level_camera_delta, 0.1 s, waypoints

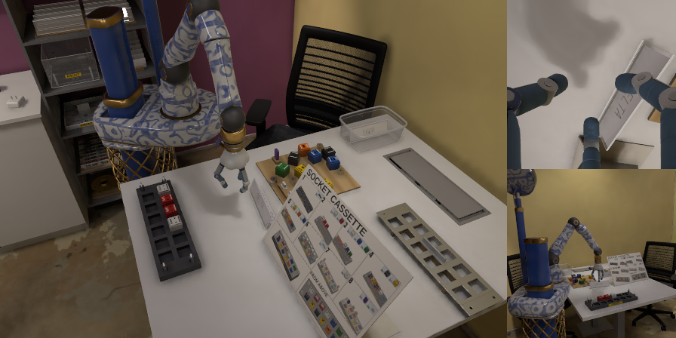R -73 852 949, -1 100 1, 99 1 13, 54, tips 0 -35 147, 30 17 147, -30 17 146. Base. Camera 962, -1 64 77, 100 2 0

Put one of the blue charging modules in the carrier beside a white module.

R582503548500477499499t500501500i500500500m500500500 B500500500
